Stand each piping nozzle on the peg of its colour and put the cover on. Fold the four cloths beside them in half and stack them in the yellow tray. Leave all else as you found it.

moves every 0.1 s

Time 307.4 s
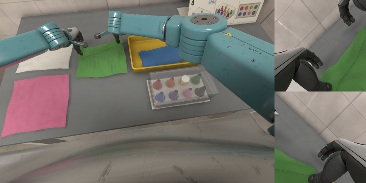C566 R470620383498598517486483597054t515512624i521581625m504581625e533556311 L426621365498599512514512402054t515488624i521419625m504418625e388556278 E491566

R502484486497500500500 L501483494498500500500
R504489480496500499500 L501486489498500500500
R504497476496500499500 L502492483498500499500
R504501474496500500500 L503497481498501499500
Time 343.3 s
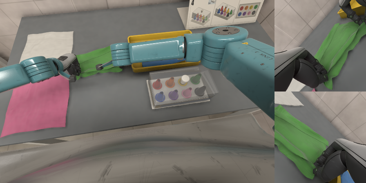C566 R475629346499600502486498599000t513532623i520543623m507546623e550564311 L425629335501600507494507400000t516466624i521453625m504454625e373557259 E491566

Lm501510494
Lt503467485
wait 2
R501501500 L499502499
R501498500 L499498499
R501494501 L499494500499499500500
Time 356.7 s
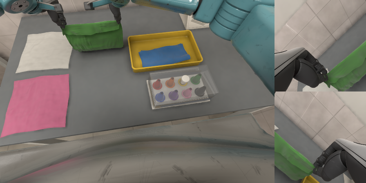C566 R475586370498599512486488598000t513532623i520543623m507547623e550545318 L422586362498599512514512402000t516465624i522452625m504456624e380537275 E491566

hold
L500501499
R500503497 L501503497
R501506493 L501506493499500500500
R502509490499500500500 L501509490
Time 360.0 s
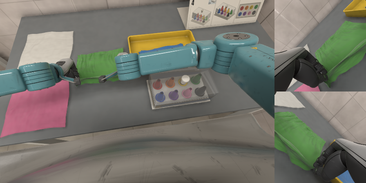C566 R481623331499600503486497599000t513532623i520543623m507547624e558567309 L428623323500600502514502401000t516465624i522452625m504456624e372552260 E491566

R499510511 L499510510
R499507508 L499507508
R499505505 L499505505
R500503503 L499503503
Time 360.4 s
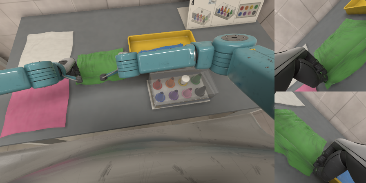C566 R480626334499600503486497599000t513532623i520543623m507547624e557568309 L427626326500600502514502401000t516465624i522452625m504456624e373553261 E491566

Re499497502
hold
hold
R500500500t505528489i498484491 Lt503469486m501507496
R500500500499500500500t504518494i499495497m497501499 L500499501t502480492i498509495m500497499
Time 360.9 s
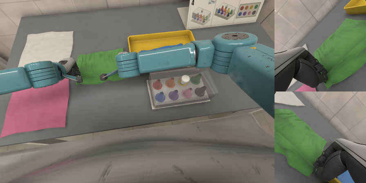C566 R480626334499600503486497599000t513532623i520543623m507547624e557567309 L427626326500600502514502401000t516465624i522452625m504456624e374553262 E491566

R500499500t503498500i501518503m497518502 Lt500503499i500487501m500482502
R500499501t502484501i501530503m498529502 L500499501t499519501i500471501m500467502
Rt503479501i501531501m499529501 Lt500525501i500471500m500469502
Rt500483501i501523500m499518500 L500499500t500520501i500478499m500480500
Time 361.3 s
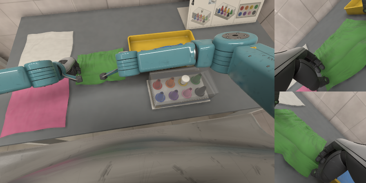C566 R480626334499600502486498599034t515521624i521569626m505572626e557567310 L427626327500600502514502401034t515478624i521429626m504428626e374553262 E491566

Lt500508500i500492499
Rt500498500i500504500 Li500498500
R500500500499501499500
hold
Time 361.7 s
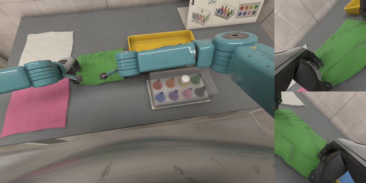C566 R480626334500600501486499599051t515514624i521579625m504580625e557567310 L427625326500600502514502401050t515486624i521421625m504421625e374553262 E491566

R500499500500500500500
hold
R500500500
hold
R499499500501500500500 L499499501501500500500
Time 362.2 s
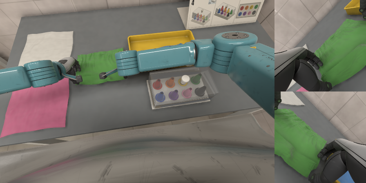C566 R480625334500600501486499599051t515514624i521579625m504580625e557567310 L427625326500600502514502401050t515486624i521421625m504420625e374553262 E491566

R498497501503500500500 L499497501502500500500
R498495501504500501500 L500495502504500501500
R497494501505500501500 L500494502505500501500
R497494502505500501500 L500494502505500501500
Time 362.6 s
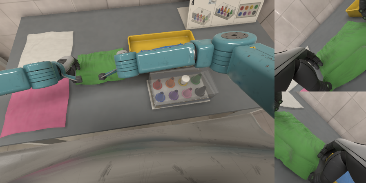C566 R480624335499600507486493599051t515514624i521579625m504580625e556567310 L427623327499600507514507401050t515486624i521421625m504420625e373553261 E491566

R497495501505500501500 L499495502505500501500
R497497501506500501500 L500497502506500501500
R497499501506500501500 L501499501506500500500
R496502501505500500500 L500502501505500500500
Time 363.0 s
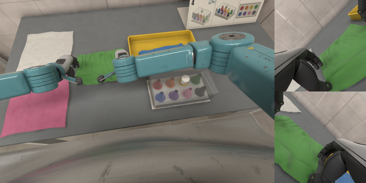C566 R478622336497599515486485598051t515514624i521579625m504580625e555567309 L427622328498599515514515402050t515486624i521421625m504420625e373554259 E491566

R496505501505500500500 L500505502505500501500
R497506501505500501500 L500506501505500501500
R497505500504500501500 L501505500504500501500
R498504500503500500500 L500504501503500500500
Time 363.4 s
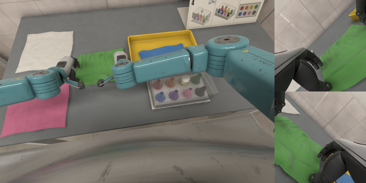C566 R477624336497598521486479597051t515514624i521579625m504580625e554569308 L427624329497598521514522403050t515486624i521421625m504420625e373557258 E491566

R499503501503500500500 L500503501502500500500
L500502500
hold
L500500500
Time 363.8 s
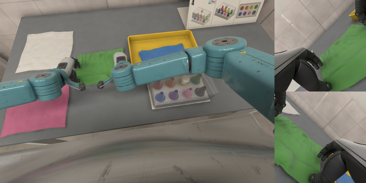C566 R476625337497597524486476596051t515514624i521579625m504580625e553570308 L427625329497597524514524404050t515486624i521421625m504420625e373558258 E491566

hold
R500501499
R499502498 L500502499
R498504497 L500504498
R499505496 L500505497
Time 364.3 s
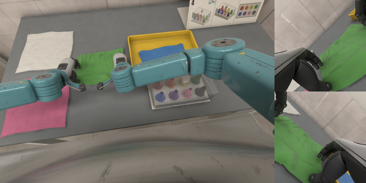C566 R476626336497597524486476596051t515514624i521579625m504580625e553570307 L427626329497597524514524404050t515486624i521421625m504420625e374558258 E491566

R499505496 L501505497
R499504498 L501504498
R500503499 L500503499
R500503500 L499503500
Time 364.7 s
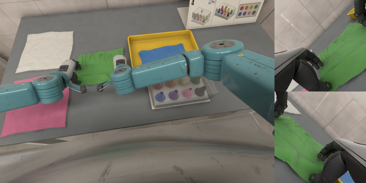C566 R476627335497597524486476596050t515515624i521579625m504580625e552571307 L428627328497597524514524404050t515486624i521421625m504420625e374559258 E491566

Rt501500501 L499503500
hold
Rt501499501
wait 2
R501503500
R501503498t502498500 L500502498501500500500
R501503496 L500502495
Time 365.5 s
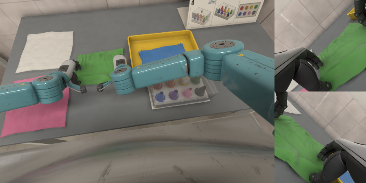C566 R476627335497597524486476596049t515516625i521579625m504580625e552571307 L428627328497597524514524404049t515485624i521421625m504420625e374559257 E491566

R502503494 L500502493t500502500
R502502492 L500502492
R502502491t501494500 L501502491t499505501
R503502491t500493500 L501502491t499506501
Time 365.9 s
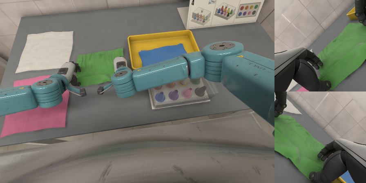C566 R476627332497597524486475596046t516518624i521579625m504580625e553572306 L428627325497597525514525404046t515482624i521421625m504420625e373560256 E491566

R503503491t500492500 L501503491
R503503491 L501503490t499508500
R503503491t499491501 L501503490t500509500
R503502491 L501503490t500510500
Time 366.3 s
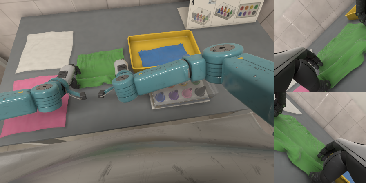C566 R477627329497597524487475596046t517518624i521579625m504580625e554573305 L428627322497597525514525404046t515482624i521421625m504420625e372560254 E491566

R503503491t498490501 L501503490t500510500
R502503491t498490501 L501503490t500511500
R503503490t498489500 L501503490
R503503490t498488500 L501503490t500511501
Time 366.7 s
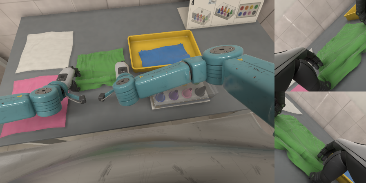C566 R478627326496597524487475596048t516517625i521579625m504580625e554574305 L428627319497597525514525404048t515483624i521421625m504420625e372560252 E491566

R503504490 L501503489500500500500
R503503490t498489500 L501503489t500511501
R503503490t498488500 L501503489
R503503491 L501503489
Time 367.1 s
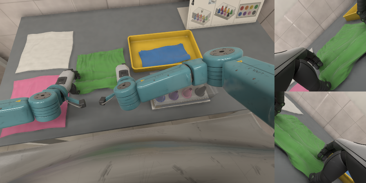C566 R479627322496597524487475596050t515515624i521579625m504580625e555575304 L429627316497597525514526404049t515485625i521421625m504420625e371561251 E491566

R503503490t498489500 L501504490t501511500
R503503490 L501504490
R503504490t498490500 L501503489
R503503491 L501503489
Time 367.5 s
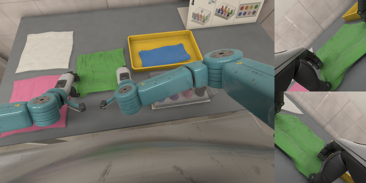C566 R480627319496597524487475596050t515514625i521579625m504580625e555577303 L429627312497597525514525404050t516486625i521421625m504420625e371561249 E491566

R503503491 L500503491t500511499
R502503493 L500503492t499510499
R502503494 L500503493
L500503495500500501500t498508500
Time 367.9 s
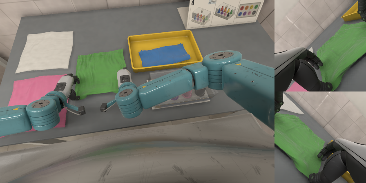C566 R481627317496597524487475596051t515514625i521579625m504580625e555577302 L429627310497597525514525404052t517488624i521421625m504420625e370561248 E491566

hold
Lt497507500
Lt497507500
Rt497491499 Lt497506500
R501501498t497488499i500502500m500502500 L499501498499500500500t497509500i500498500m500498500
R501498499t497487499 L499498498t496509500
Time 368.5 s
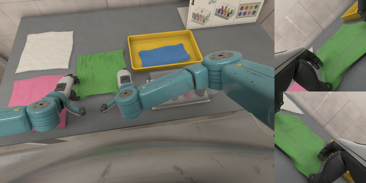C566 R481627317497597524487476596053t515512624i521580625m504580625e555577302 L430627309496597525514525404053t516488624i521420625m504420625e370561248 E491566

R500493501i500502500 L499494500498500500500i500498500m500498500
R499489504499499500500t500498500 L500489503498500500500
R499489508498499500500t502507501 L500489507497500499500t501496500
R498494513496499499500t502509501 L500493512496500499500t502493500
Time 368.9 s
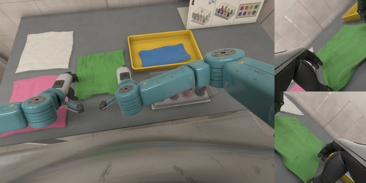C566 R481624318497597523486477596064t513503624i521581625m504581625e556576304 L429624310497597522514523404062t513496624i521419625m504418625e370559249 E491566

R497497516495499499500t502508500 L499498515495499499500t502493500
R497499516495499499500e501491506 L500499516495499499500
R497500516496499500500e500491506 L500500515495499499500t501498500
R496501516496499500500 L500500515495499500500
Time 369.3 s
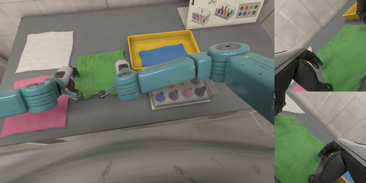C566 R479623324498599516484484597055t515512624i521581625m504581625e557572306 L429623316498599514516515402055t515489624i521419625m504418625e371558253 E491566

R496500516496499499500 L499500515496499500500
R497500516495499499500 L499500515496499499500
R497500516495499500500 L500501515496499499500e504495512
R497501516496499500500 L500500516496499499500
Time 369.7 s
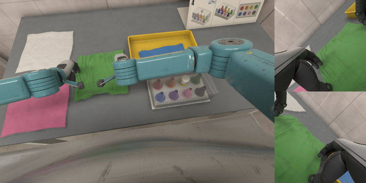C566 R478623331499600508483491598054t515512624i521581625m504581625e556570308 L429623323499600508517508402055t515489624i521419625m504418625e373557258 E491566

R496502516496499499500 L500502515495499499500
R496504514496499499500 L500505513495500499500
R498506512497500500500 L499507511497500500500
R499509508498500500500 L499509507498500500500
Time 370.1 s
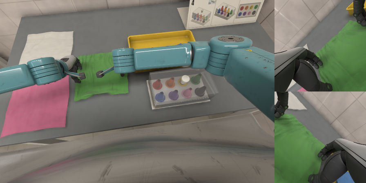C566 R477625337500600503482497598054t515512624i521581625m504581625e555569308 L429625328500600502518502402055t515489624i521419625m504418625e375556263 E491566

R499510504498500500500 L500509504
R499508502 L500507502
R500504501 L500504501
hold
